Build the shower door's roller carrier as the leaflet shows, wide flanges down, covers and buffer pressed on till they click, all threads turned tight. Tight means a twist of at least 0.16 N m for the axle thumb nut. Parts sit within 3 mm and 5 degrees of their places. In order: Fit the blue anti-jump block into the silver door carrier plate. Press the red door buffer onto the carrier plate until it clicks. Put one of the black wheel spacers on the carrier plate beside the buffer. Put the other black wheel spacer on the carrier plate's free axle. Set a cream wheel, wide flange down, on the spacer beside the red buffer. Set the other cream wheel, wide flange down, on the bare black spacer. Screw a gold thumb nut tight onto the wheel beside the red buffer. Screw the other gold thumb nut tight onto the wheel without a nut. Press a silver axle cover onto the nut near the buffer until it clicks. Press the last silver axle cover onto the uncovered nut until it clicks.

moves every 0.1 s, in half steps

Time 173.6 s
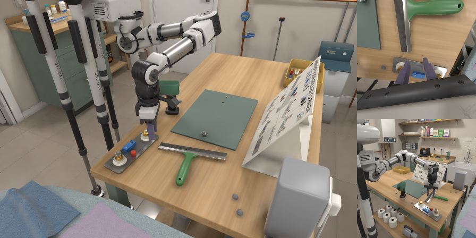C536 R473638419500600500490500400034e523566493

R606506547
R605514548
R603526547
R602536546
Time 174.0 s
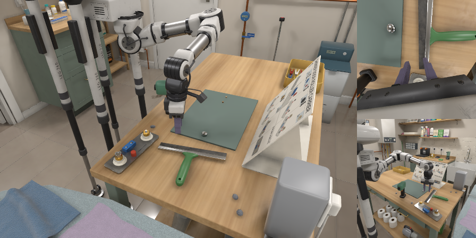C536 R495641429500600500490500401034e529569512

R597542542
R588540537
R573534533
R551524523
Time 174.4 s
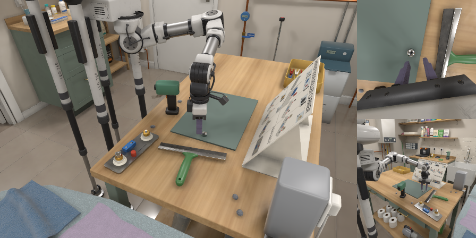C536 R513649437499600500490500401034e531573524

R528514513
R512506504
hold
R500500500
hold
R500502500
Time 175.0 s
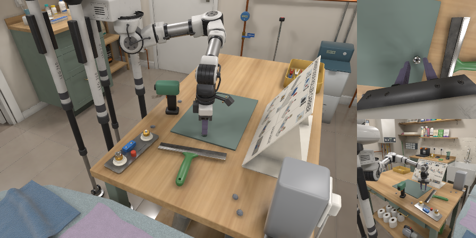C536 R517651439500600500490500400034e532574526

R500506500
R498512499
R498520499
R498524499
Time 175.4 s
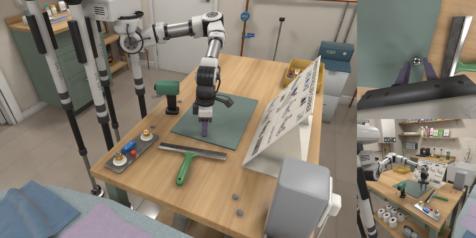C536 R517653439500600500490500400034e532575526

R500520500
R501512498
hold
hold
